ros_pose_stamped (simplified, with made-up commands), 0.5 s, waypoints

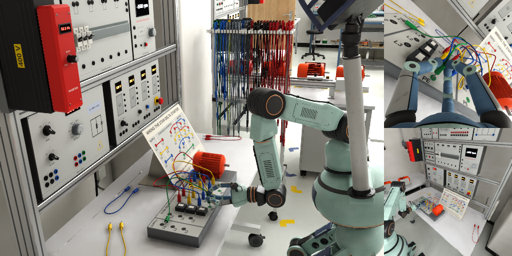R 418 261 97, 99 7 -14, 9 -98 17, 5, tips 0 -21 145, 4 0 146, -6 3 147. Base. Camera 9 1510 881, 33 -87 -36, -94 -34 -3
pose: {position: {x: 0.4180, y: 0.2612, z: 0.0968}, orientation: {x: 0.749, y: 0.092, z: 0.655, w: 0.035}}
gripper: {position: 0.0049}
thumb: {thumb_x: 0.0000, thumb_y: -0.0208, thumb_z: 0.1452}
index: {index_x: 0.0044, index_y: 0.0004, index_z: 0.1462}
middle: {middle_x: -0.0056, middle_y: 0.0026, middle_z: 0.1467}
base: {forward: 0.0000, left: 0.0000, turn_left: 0.000}

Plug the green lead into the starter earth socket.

pose: {position: {x: 0.4210, y: 0.2605, z: 0.0915}, orientation: {x: 0.750, y: 0.093, z: 0.654, w: 0.034}}
gripper: {position: 0.0150}
thumb: {thumb_x: 0.0000, thumb_y: -0.0060, thumb_z: 0.1377}
index: {index_x: -0.0181, index_y: -0.0104, index_z: 0.1286}
middle: {middle_x: 0.0180, middle_y: -0.0106, middle_z: 0.1288}
base: {forward: 0.0004, left: -0.0002, turn_left: 0.000}
